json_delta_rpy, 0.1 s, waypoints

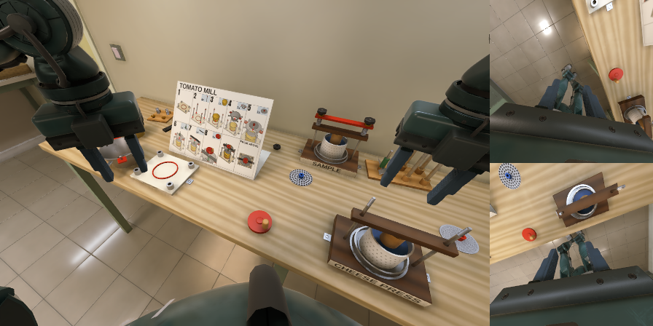R 332 -233 319, 1 0 -100, -49 -87 0, 53. L 334 236 316, -1 -1 -100, 50 -87 0, 44. Base. Head 5 42. Camera 113 8 547, 74 6 -67, 9 -100 0

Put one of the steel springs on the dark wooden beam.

{"right": {"position": {"x": -0.1, "y": -1.5, "z": -0.2}, "rotation": {"roll": 0.1, "pitch": -0.1, "yaw": 0.0}}, "left": {"position": {"x": 0.3, "y": -1.4, "z": 0.1}, "rotation": {"roll": 0.1, "pitch": 0.0, "yaw": 0.0}}, "base": {"forward": -12.0, "left": 20.9, "turn_left": 5.2}, "head": {"pan": -0.2, "tilt": 0.0}}
